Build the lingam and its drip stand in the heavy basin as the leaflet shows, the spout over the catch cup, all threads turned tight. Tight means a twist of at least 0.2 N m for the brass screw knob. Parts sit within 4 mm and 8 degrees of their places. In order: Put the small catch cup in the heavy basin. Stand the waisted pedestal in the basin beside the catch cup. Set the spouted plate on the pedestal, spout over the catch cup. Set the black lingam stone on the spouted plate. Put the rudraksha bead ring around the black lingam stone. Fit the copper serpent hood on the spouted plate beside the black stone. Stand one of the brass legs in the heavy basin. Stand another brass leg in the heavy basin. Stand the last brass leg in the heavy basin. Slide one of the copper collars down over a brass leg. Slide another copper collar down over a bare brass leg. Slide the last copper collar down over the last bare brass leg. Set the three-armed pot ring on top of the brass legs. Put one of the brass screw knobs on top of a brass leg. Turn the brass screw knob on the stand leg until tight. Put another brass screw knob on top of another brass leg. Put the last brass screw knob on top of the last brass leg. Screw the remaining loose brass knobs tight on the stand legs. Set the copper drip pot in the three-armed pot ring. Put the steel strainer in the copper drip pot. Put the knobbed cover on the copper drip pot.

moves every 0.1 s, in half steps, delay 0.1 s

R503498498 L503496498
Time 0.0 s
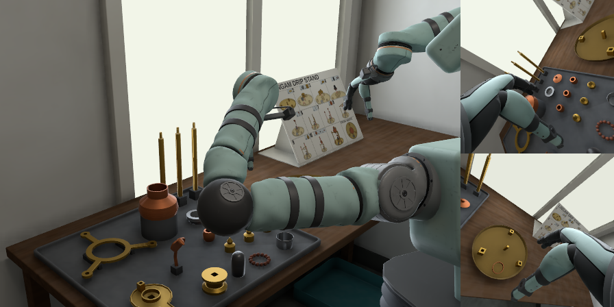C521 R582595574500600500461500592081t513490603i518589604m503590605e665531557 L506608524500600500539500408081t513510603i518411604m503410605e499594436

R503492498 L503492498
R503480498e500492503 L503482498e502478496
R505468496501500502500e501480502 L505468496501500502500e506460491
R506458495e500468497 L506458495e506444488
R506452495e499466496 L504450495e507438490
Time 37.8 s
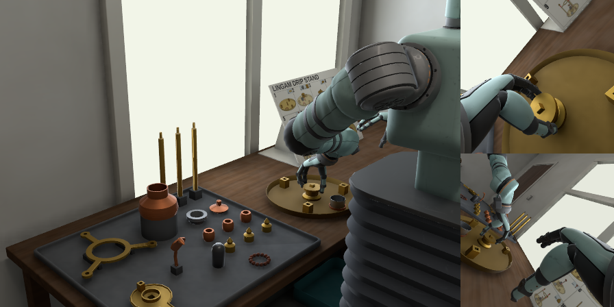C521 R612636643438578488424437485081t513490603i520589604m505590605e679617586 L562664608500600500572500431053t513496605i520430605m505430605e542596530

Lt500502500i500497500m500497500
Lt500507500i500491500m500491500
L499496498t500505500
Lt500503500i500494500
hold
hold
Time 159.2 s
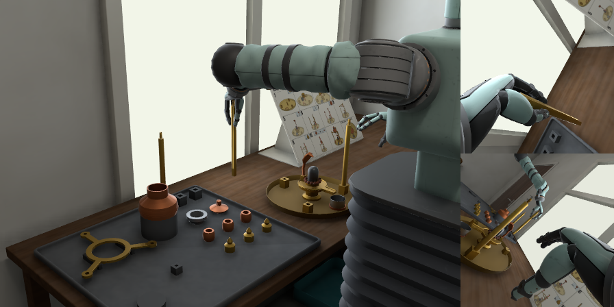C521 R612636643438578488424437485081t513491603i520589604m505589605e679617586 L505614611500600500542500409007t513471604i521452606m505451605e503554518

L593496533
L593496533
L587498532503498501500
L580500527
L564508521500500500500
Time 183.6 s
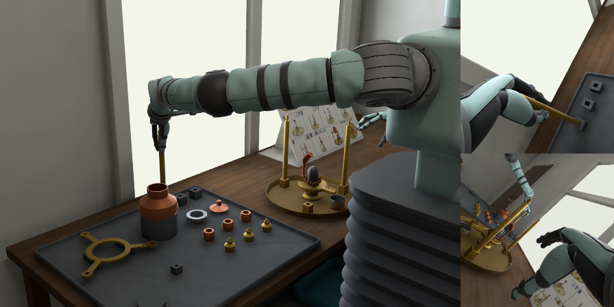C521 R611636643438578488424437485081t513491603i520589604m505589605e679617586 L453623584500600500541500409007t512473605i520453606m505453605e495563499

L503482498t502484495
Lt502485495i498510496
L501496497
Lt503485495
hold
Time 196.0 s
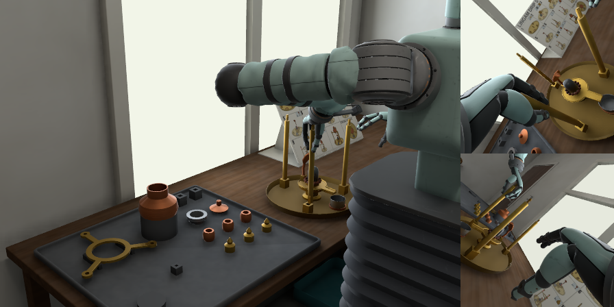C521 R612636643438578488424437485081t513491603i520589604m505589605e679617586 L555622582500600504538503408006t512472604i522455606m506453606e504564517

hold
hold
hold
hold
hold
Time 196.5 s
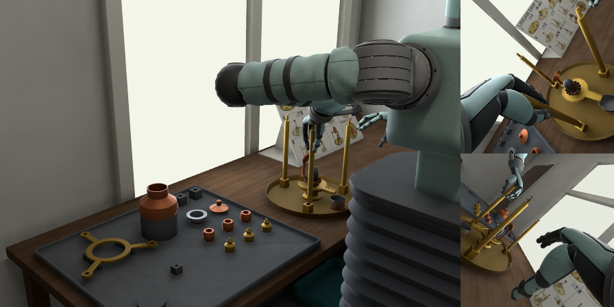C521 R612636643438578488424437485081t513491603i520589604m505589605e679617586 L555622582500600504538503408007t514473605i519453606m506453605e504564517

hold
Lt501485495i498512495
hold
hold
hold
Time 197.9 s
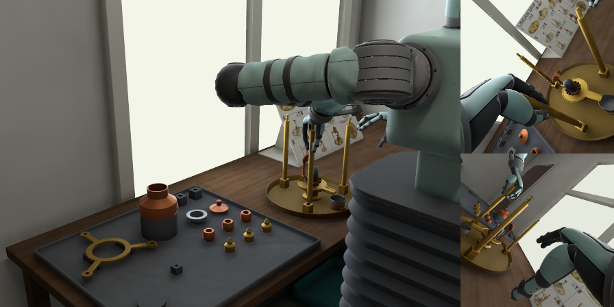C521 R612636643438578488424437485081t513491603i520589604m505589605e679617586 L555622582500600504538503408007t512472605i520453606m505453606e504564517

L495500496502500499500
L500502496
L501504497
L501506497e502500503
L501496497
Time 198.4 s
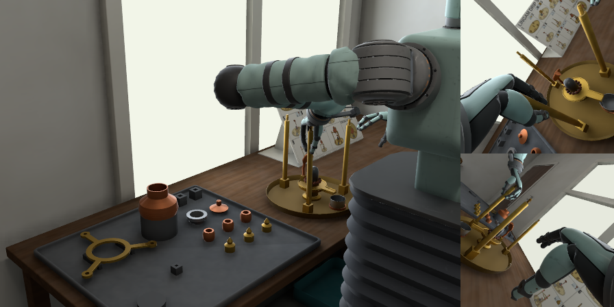C521 R612636643438578488424437485081t513491603i520589604m505589605e679617586 L554623582501600505538504408007t511472604i520454606m505453605e503565515

hold
hold
hold
hold
hold
Lt504485495i498511496m500505497
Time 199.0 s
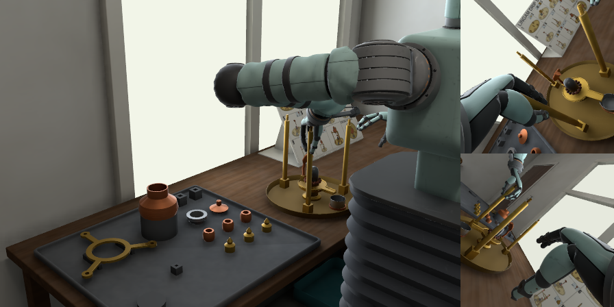C521 R612636643438578488424437485081t513491603i520589604m505589605e679617586 L554623582501600504538504408007t511472604i520454606m505453605e503564516

hold
hold
hold
hold
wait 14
L501492497
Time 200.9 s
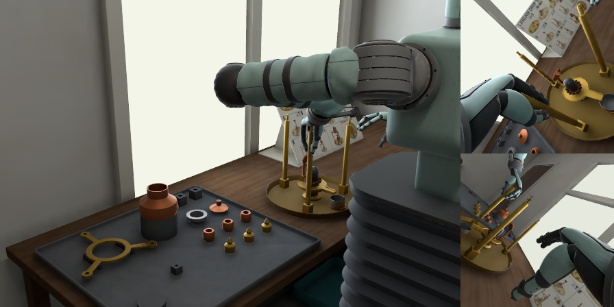C521 R612636643438578488424437485081t513491603i520589604m505589605e679617586 L554623582501600504538504408007t512472604i521454606m505453605e503564516

L501488497
L500490496
hold
hold
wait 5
Lt504485495i496512495m500505498
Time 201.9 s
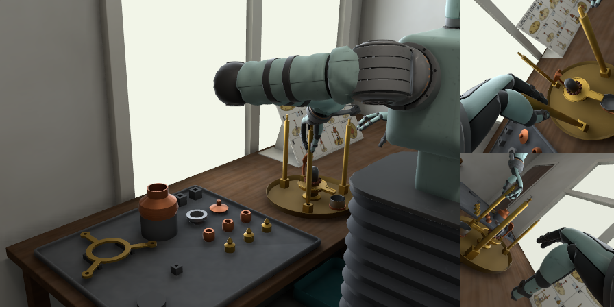C521 R612636643438578488424437485081t513491603i520589604m505589605e679617586 L554622582501600504538504408007t512472604i521454606m505453605e503563516

hold
hold
hold
hold
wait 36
L501496497500496500500
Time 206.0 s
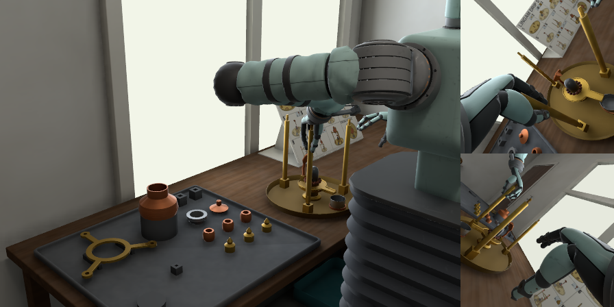C521 R612636643438578488424437485081t513491603i520589604m505589605e679617586 L554622582501600504538504408007t512473605i520454606m506453605e503563516

L501496497500494500500
L502496499500490500500
L502494499500488500500
L501494497500490500500
L501496497500492500500
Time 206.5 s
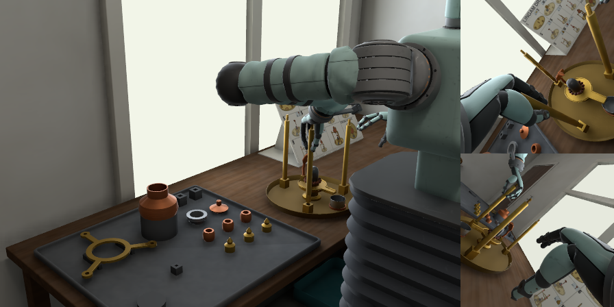C521 R612636643438578488424437485081t513491603i520589604m505589605e679617586 L555622582500600504545504411007t512473605i520454606m506453605e504564517

hold
hold
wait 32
L500498496
L500502496
L501502497
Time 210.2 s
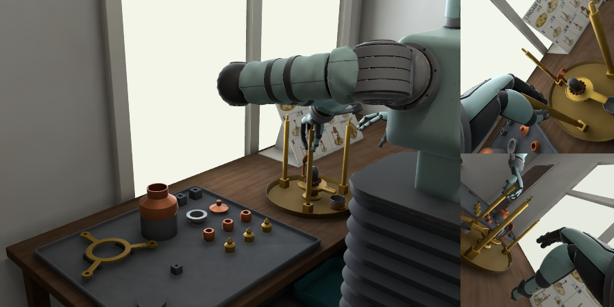C521 R612636643438578488424437485081t513491603i520589604m505589605e679617586 L555622582500600504548503412007t512473605i520454606m506453605e505564518

L501502497
L501504497
L501506497
L501508497
L501506497
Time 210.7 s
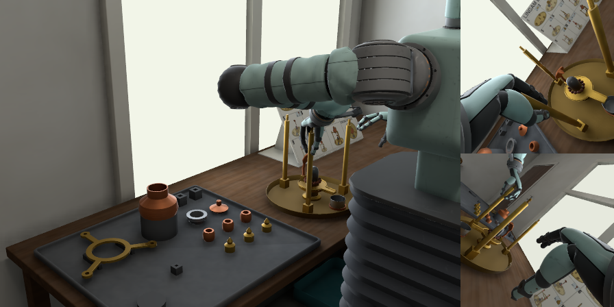C521 R612636643438578488424437485081t513491603i520589604m505589605e679617586 L555624582500600504548503412007t512473605i520454606m506453605e505565518

L501506497
L500506496
L500506496
L501506497
L501506497i497511496
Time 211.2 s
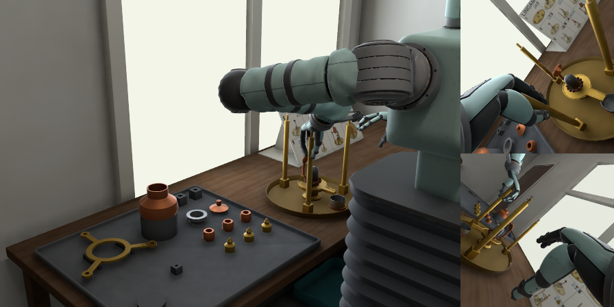C521 R612636643438578488424437485081t513491603i520589604m505589605e679617586 L555627582500600504548503412007t512473605i520454606m506453605e505567518

L499504498
L501504497
L500504496
L500500496
hold
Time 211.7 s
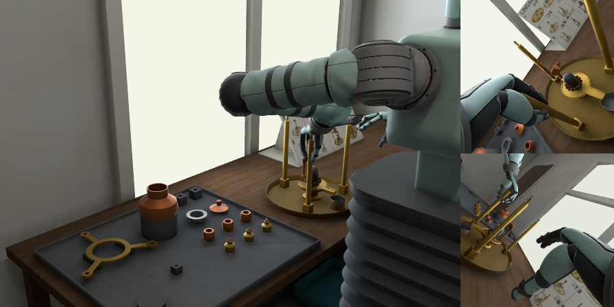C521 R612636643438578488424437485081t513491603i520589604m505589605e679617586 L555629582500600504548503412007t513472605i520453606m506453605e506569517

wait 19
Lt502490497i498508497m500503499
Lt500498500i500502500m500501500
Lt500501500i500499500m500499500
Lt500501500i500499500m500499500
L501498497t500502499i499498499m500498499
Lt500502500i500497500m500497500
Lt501506500i500491499m500492500
Lt501507500i499489499m500491500
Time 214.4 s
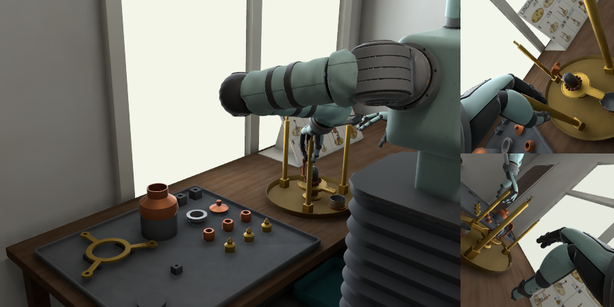C521 R612636643438578488424437485081t513491603i520589604m505589605e679617586 L555629582500600504548503412013t512476605i520450606m506450605e506569517

Lt500504500i499492499
Lt500501500i500497500
Lt500499500
hold
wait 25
L501482497
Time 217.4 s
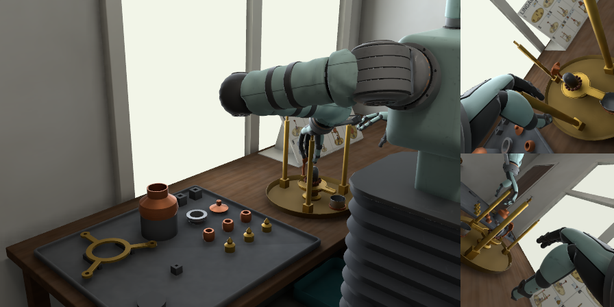C521 R612636643438578488424437485081t513491603i520589604m505589605e679617586 L555629582500600504548503412026t513480605i520441606m506441605e506569517

L501464497
L501444497
L499428498
L498418497
L491418494502498499500t500502500i500498500m500498500
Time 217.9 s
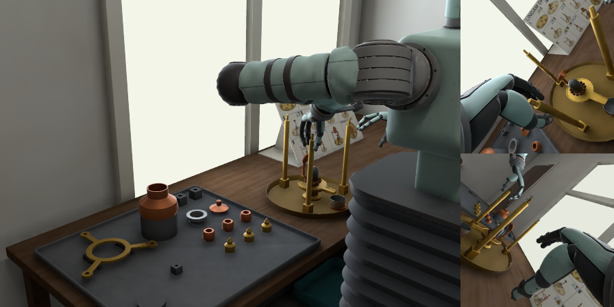C521 R612636643438578488424437485081t513491603i520589604m505589605e679617586 L555618582500600504548504412026t513480605i520441606m506441605e504562518

L469444489506492491500t500508500i500492500m500492500
L443478482509486485500t500510500i500491500m500491500
L423502476513484480500
L410518475515482476500
L409526473515480476500
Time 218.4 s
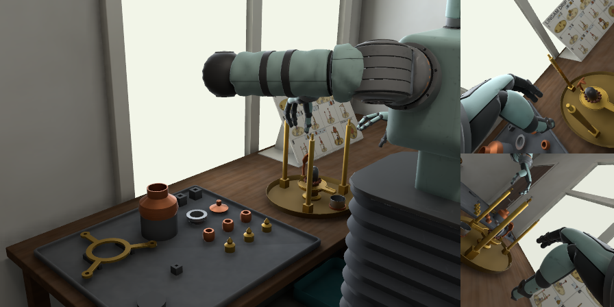C521 R612636643438578488424437485081t513491603i520589604m505589605e679617586 L544607579510599512556504417043t513489605i520433606m506433605e496557505

L410532472515480476500
L417548475518486476500e491528401
L425564477518490476500e501534413
L441580479515496479500
L456592483514504481500
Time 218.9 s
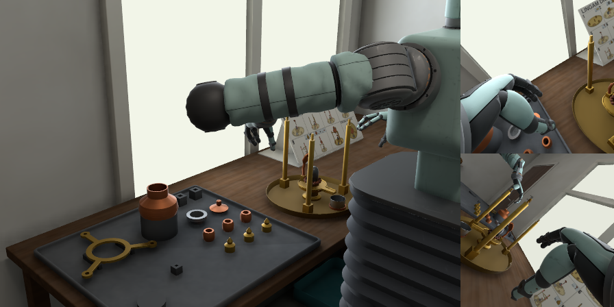C521 R612636643438578488424437485081t513491603i520589604m505589605e679617587 L520619573530591529568501427046t513490605i520432606m506432605e492566477

L470600486514508484500
L481600489513510487500
L486592490512510490500
L489582490511508491500
L490568492506506491500
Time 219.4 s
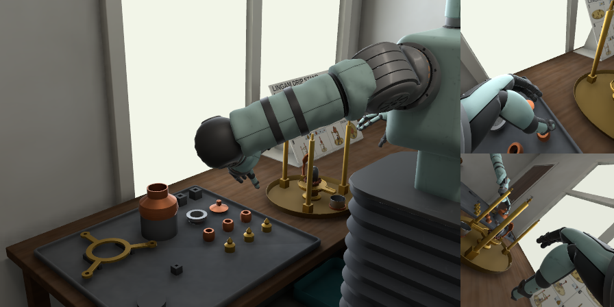C521 R611636643438578488424437485081t513491603i520589604m505589605e679617587 L512645570545582536563500422046t513490605i520432606m506432605e497580470

L492552495506506494500
L495536496505504497500
L495522496503502498500
L499510498
hold
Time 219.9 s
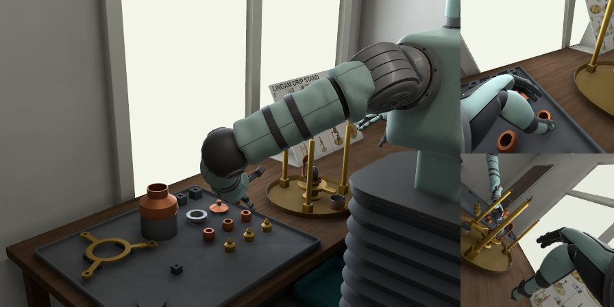C521 R611636643438578488424437485081t513491603i520589604m505589605e679617586 L510659569552577538559501419046t513490605i520432606m506432605e499585473

hold
hold
hold
L501498497
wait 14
L502508499
L502518499
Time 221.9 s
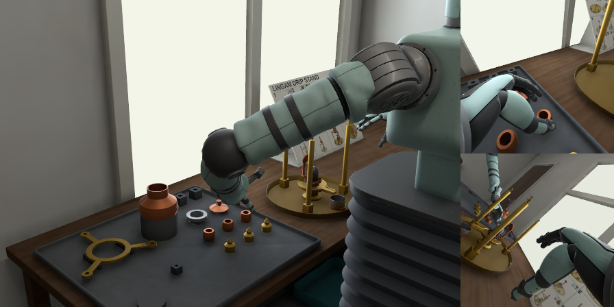C521 R612636643438578488424437485081t513491603i520589604m505589605e679617586 L510660569551577538559501419046t513490605i520432606m506432605e499585473

L502524499
L501526497t500496500i500503500m500503500
L499522498500500500500t500494500i500505500m500505500
L502516499t500494500i500506500m500505500
L502506499t500495500i500506500m500505500
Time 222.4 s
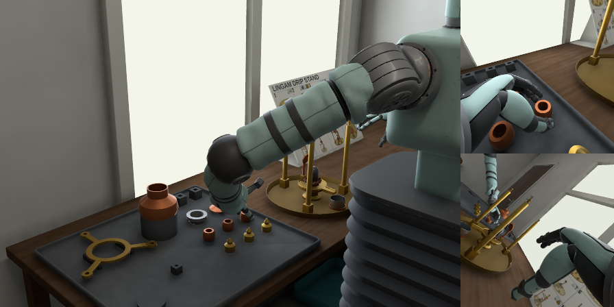C521 R611636643438578488424437485081t513491603i520589604m505589605e679617586 L510667569552577538559500419038t513486605i520435606m506435605e501589475

Lt500496500i500507500m500505500
Lt500496500i500507500m500505500
Lt500495500i500507500m500505500
Lt500500499i500502499m500505500
Lt500498500i500504499m500501500
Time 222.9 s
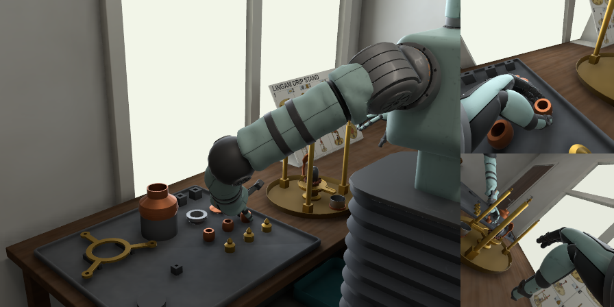C521 R612636643438578488424437485081t513491603i520589604m505589605e679617586 L510667569552577538559500419027t513482605i521443606m506442606e502590476

Lt500491498i499506498m499502498
Lt501484497i499508498m499504498
Lt502481495i498510497m499507497
Lm500507498
hold
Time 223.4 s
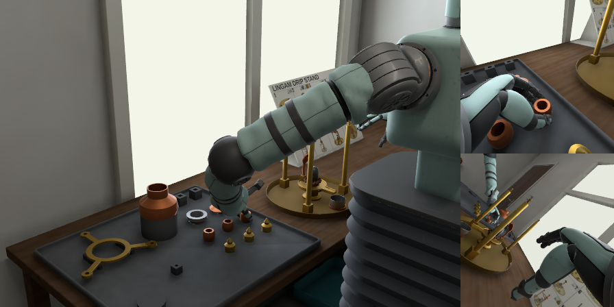C521 R612636643438578488424437485081t513491603i520589604m505589605e679617586 L510667569552577538559500419025t513481604i520444606m505443605e502590476

hold
Lt501483496
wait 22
L501484497
L501466497
L502444499
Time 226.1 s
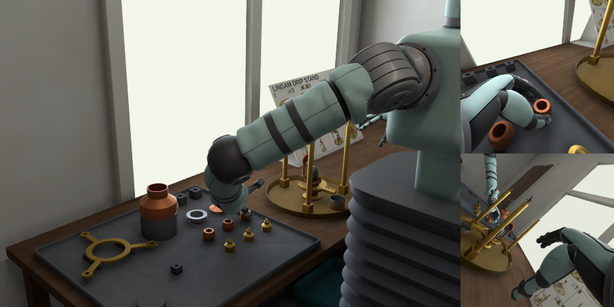C521 R611636643438578488424437485081t513491603i520589604m505589605e679617586 L510665569552577538559500419025t512481604i520444605m505443605e501589475

L504426500
L509410503500498500500
L513402506e477448484
L517396508502498499500e477444491
L521396510501496497500e481446493
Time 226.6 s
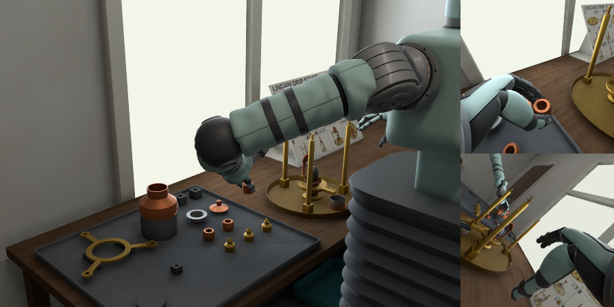C521 R611636643438578488424437485081t513491603i520589604m505589605e679617586 L512643570551577539560501420025t512481604i520444605m505443605e496579470

L521396510499496498500e484446498
L523396509500496500500e487446501
L528398513e488450508
L536404519502498499500e490458518
L553420530502496499500e493476538
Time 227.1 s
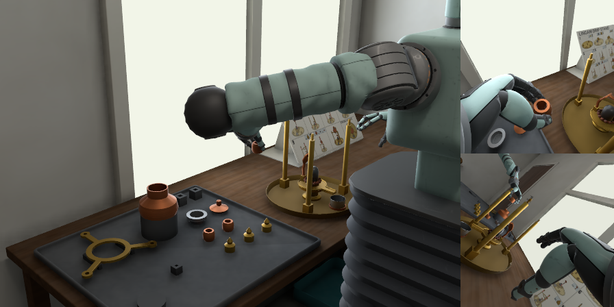C521 R611636643438578488424437485081t513491603i520589604m505589605e679617587 L519615574549577541563500423025t512481604i520444605m505443605e492564469

L568438539500496500500t503483496
L582460545500496500500
L588478551500496500500
L590492551500496500500
L590496551502496499500e530534595
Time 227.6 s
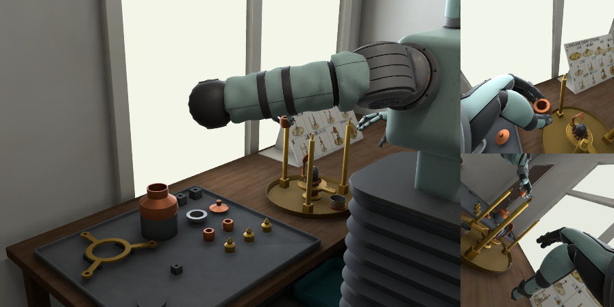C521 R611636643438578488424437485081t513491603i520589604m505589605e679617587 L539604587548577543567500425025t512481605i520444605m505443605e493565485

L589496549502496499500e538528595
L589496549500496500500e545526595
L589496549500496500500e554524594
L589496549500496500500e559520588
L588496548503496501500e565516582
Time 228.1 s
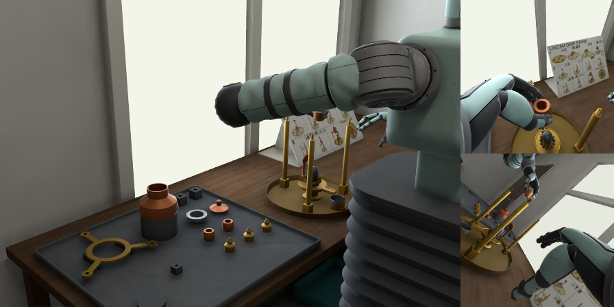C521 R612636643438578488424437485081t513491603i520589604m505589605e679617586 L564604602546577544569500428025t513481605i520444605m505443605e504573512

L584496546503496501500e569512574
L574496540500496500500e566508562
L562502534e558506548
L542516521502498499500e540512529
L520528509
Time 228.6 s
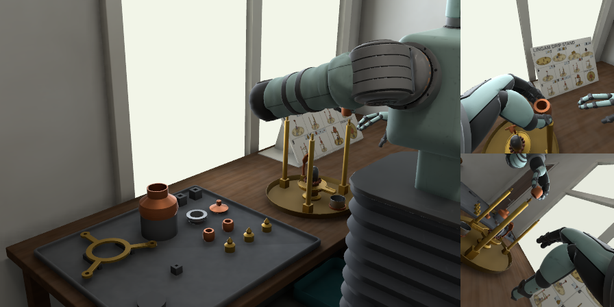C521 R612636643438578488424437485081t513491603i520589604m505589605e679617586 L585605614545577546572500430025t513481605i520444605m505443605e522576531

L506526501
L501520497
L500510496
hold
hold
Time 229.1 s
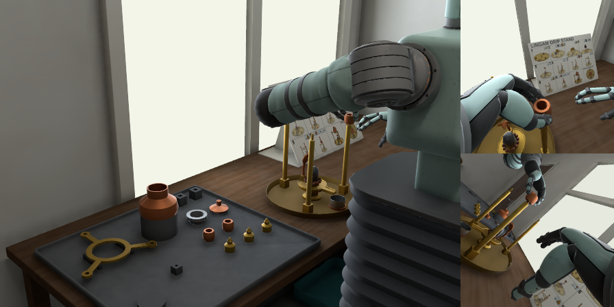C521 R612636643438578488424437485081t513491603i520589604m505589605e679617586 L586611615545576546572500431025t513481605i520444605m505443605e525580532

hold
hold
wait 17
L501500497498500504500
L499502498497500507500
L499504498
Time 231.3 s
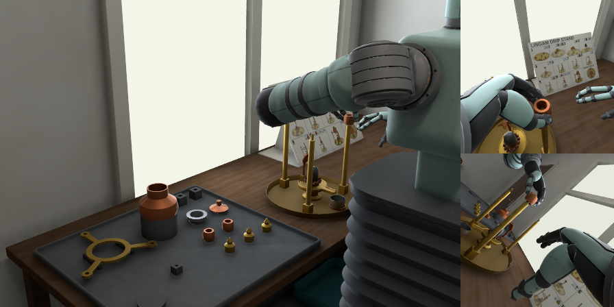C521 R612636643438578488424437485081t513491603i520589604m505589605e679617586 L586612615543578546572501431025t513481605i520444605m505443605e525580532

L501506497
L502514496
L500526496
L500540496e507514496
L501550497e508518495
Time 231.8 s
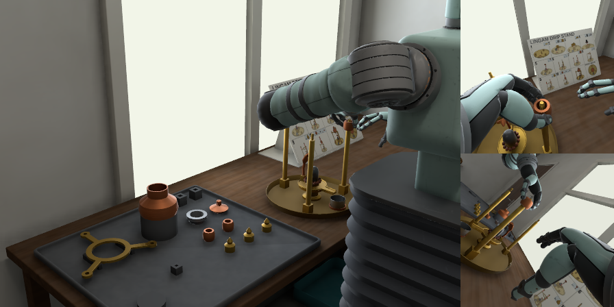C521 R612636643438578488424437485081t513491603i520589604m505589605e679617586 L586617615542578545572501431025t513481605i520444605m505443605e526582532

L501562497e512526492
L498572497e515530490
L500576496e520530490
L500576496
L498576497e529548482
